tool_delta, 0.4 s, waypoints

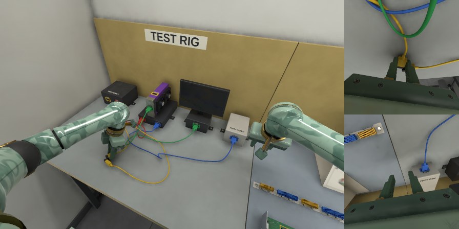R 321 481 376, 15 93 33, -90 -1 44, 36. L -255 576 407, -29 94 -19, 53 0 -85, 20. Base. Head 25 41. Camera 598, 0 66 75, 100 0 0

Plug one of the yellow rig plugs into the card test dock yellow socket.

R500500500 L500484378510539463481 B500500500
